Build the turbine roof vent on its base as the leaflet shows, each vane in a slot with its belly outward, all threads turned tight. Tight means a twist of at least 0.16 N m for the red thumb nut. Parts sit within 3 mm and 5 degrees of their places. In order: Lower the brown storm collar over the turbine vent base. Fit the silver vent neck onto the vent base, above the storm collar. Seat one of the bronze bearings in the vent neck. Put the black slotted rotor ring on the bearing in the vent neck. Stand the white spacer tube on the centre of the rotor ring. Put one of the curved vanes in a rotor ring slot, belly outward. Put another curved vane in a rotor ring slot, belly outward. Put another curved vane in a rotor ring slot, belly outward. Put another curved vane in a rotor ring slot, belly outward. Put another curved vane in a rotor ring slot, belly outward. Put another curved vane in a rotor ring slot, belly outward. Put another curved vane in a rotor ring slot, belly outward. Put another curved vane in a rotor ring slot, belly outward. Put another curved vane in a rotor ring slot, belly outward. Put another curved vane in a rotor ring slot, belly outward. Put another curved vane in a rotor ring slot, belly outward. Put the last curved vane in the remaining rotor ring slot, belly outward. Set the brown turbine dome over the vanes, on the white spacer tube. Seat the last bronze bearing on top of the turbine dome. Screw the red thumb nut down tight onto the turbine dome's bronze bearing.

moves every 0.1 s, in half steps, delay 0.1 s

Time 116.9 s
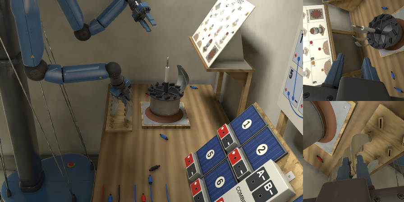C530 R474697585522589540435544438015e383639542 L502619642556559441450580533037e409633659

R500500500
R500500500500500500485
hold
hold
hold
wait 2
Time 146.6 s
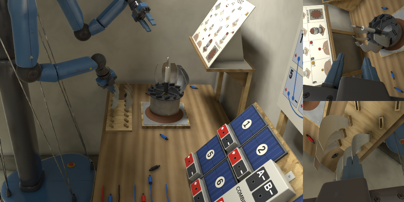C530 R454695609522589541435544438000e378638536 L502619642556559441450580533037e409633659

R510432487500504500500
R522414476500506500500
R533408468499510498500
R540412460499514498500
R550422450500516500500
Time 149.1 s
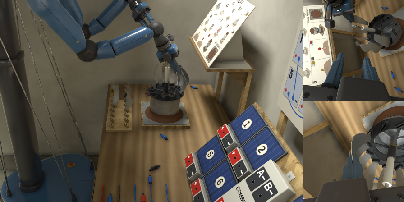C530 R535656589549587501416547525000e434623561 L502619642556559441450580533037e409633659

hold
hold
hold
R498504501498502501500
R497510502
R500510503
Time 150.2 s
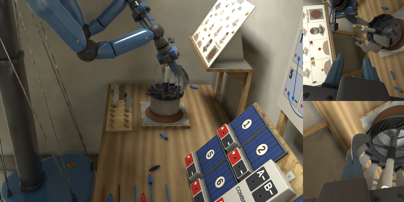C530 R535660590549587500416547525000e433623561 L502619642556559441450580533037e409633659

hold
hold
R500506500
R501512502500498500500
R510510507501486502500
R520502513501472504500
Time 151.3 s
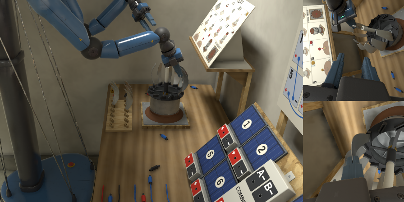C530 R541662595544588516411545496000e440619560 L502619642556559441450580533037e409633659

R510498520500468500500
R507498512502480499500
hold
hold
hold
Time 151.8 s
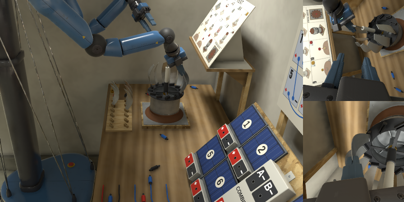C530 R543662598540588524413545479000e443617560 L502619642556559441450580533037e409633659

R499500498500500500515
hold
hold
hold
hold
R498498501
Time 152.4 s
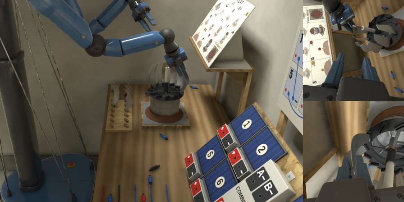C530 R543662598540588524413545479015e443617560 L502619642556559441450580533037e409633659

R497494500
R491478494
R480460487
R467456472500496500500
R455462456500490500500
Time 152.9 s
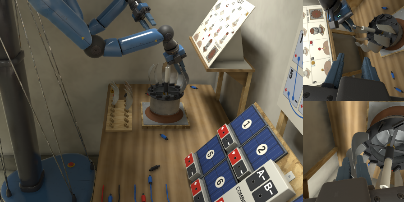C530 R539656596540588525413546479015e439620558 L502619642556559441450580533037e409633659

R443484440498482501500
R433506430498478501500
R419520438500476500500
R409524455500474500500
R402526483500476503500
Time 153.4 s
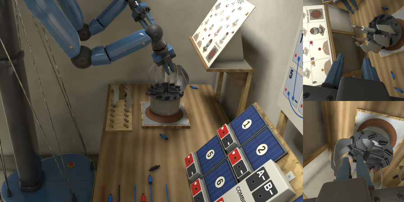C530 R521655580536588531419546464015e423630549 L502619642556559441450580533037e409633659

R398528506500480503500
R397530522498482501500
R399530528498484501500
R402532533501484502500
R407536539501484502500
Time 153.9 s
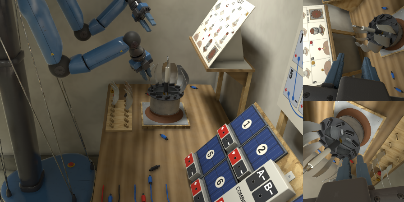C530 R494663584529589536426545449015e400638546 L502619642556559441450580533037e409633659

R415544546500486500500
R425550553500486500500
R438556561501488502500
R453560565501490502500
R470562557500492500500
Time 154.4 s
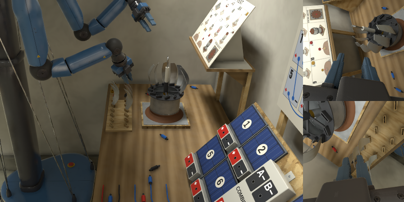C530 R473677598524589540433545441015e387639543 L502619642556559441450580533037e409633659

R486562545500494500500
R498560534
R507554527
R510546520
R508540514
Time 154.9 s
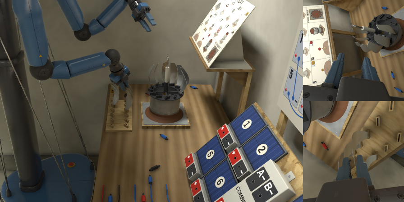C530 R471693609522589540435544438015e389639545 L502619642556559441450580533037e409633659

R504522509
hold
hold
R499500498
R499500498500500500485
hold
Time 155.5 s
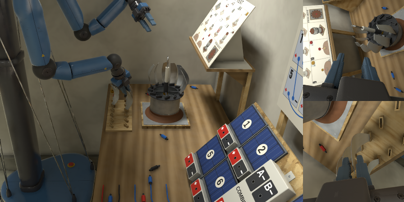C530 R472697610522589540435544438015e390639545 L502619642556559441450580533037e409633659

hold
hold
hold
hold
R500496500
R500478500
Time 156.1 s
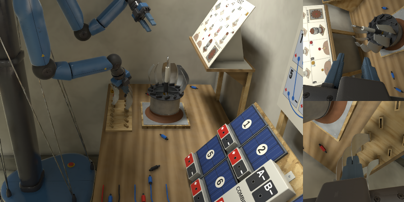C530 R472697610522589540435545438000e390639545 L502619642556559441450580533037e409633659

R503456498
R510432487500502500500
R522414476500506500500
R529410466500510500500
R535410457500514500500
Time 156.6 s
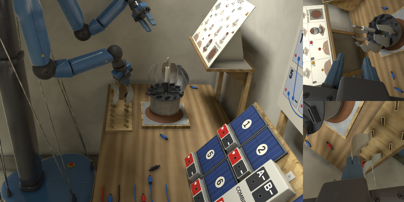C530 R475680607524589540433545440000e392639546 L502619642556559441450580533037e409633659

R538418444500520500500
R542428432500526500500
R544444418500530500500
R548456410499536498500
R555468410499542498500
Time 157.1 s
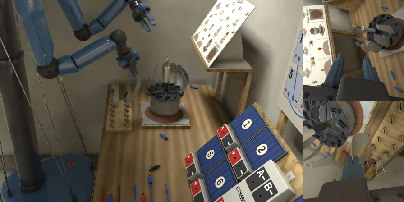C530 R486661588533588534422545457000e396638546 L502619642556559441450580533037e409633659

R564474415499546498500
R583480434499550498500
R598484457500552497500
R605490484500550497500
R606494506499546498500
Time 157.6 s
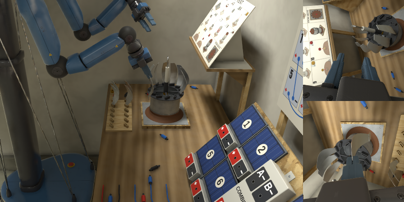C530 R508655570545588516411546496000e412635548 L502619642556559441450580533037e408633659

R601496525499540498500
R590496538500534497500
R569500549500526497500
R548502559499516498500
R532504561
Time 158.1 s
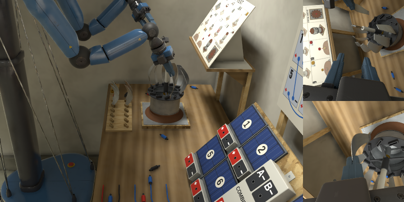C530 R531655579548587501415547524000e431626557 L502619642556559441450580533037e409633659

R519504556
R510504537
R504500519
hold
R500500500
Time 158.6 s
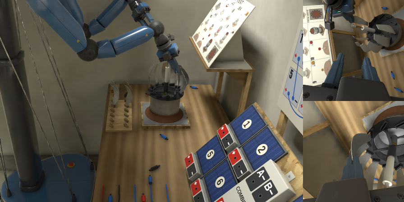C530 R535656590549587500415547525000e434623561 L502619642556559441450580533037e409633659

R500500500
hold
R498500501
R498504501
R498508501499502498500
R498510501
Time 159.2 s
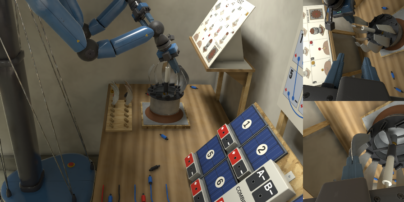C530 R535657590549587500416547525000e434623561 L502619642556559441450580533037e409633659

R498508501500500500500
R498510501
R500514500
R500510500
hold
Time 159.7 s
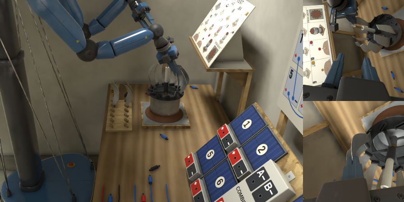C530 R535660590549587499416548525000e433623561 L502619642556559441450580533037e409633659

hold
R500508500
R501514502500498500500
R509510506500486503500
R518502511501472504500
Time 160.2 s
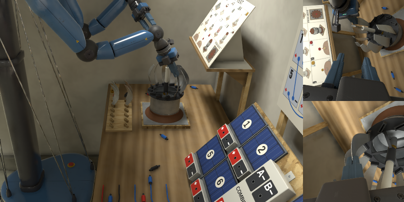C530 R536662590549587500415547523000e434623561 L502619642556559441450580533037e409633659

R521498515501466502500
R518498517500466500500
R513498518500466500500
R511498519500466500500
R511498519500466500500
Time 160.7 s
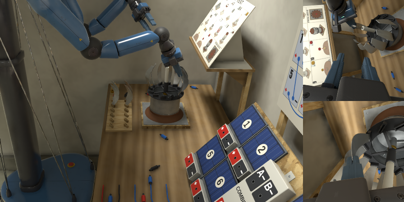C530 R540662595545588515411546495000e439619560 L502619642556559441450580533037e409633659

R510500520500468500500
R507498512500480500500
hold
hold
hold
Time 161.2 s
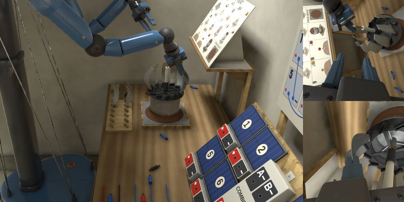C530 R542662598541588523413545479000e442617560 L502619642556559441450580533037e409633659

R500498500502500499515
R500500500
hold
hold
hold
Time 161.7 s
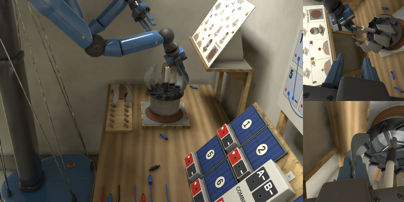C530 R542662598541588524414546479015e442617560 L502619642556559441450580533037e409633659

hold
R492486496
R483466490
R471456477498498501500
R459458461498492501500
